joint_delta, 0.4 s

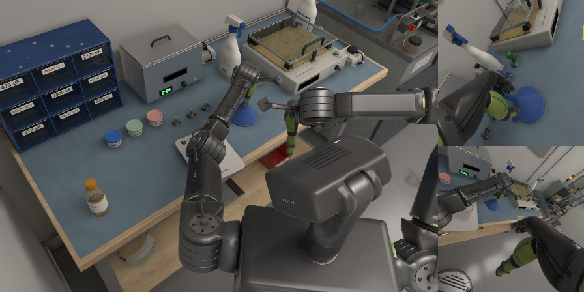R joints 135 13 -89 110 -82 90 -83, 360 37 317, 0 0 -100, 100 0 0, 96, tips 15 -12 123, 21 106 124, 4 106 125, -13 107 122, -28 104 102. L joints 74 8 -42 44 29 -71 23, 727 144 93, 1 1 -100, -100 -1 -1, 36, tips 15 -21 124, 21 -72 125, 4 -72 125, -13 -73 122, -28 -75 109. Torso joints 442. Camera -297 184 1004, 65 3 -76, 10 -99 5

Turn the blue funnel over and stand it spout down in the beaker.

L499502500505500498501490t500496500i500505500m500505500r500507500l500506500
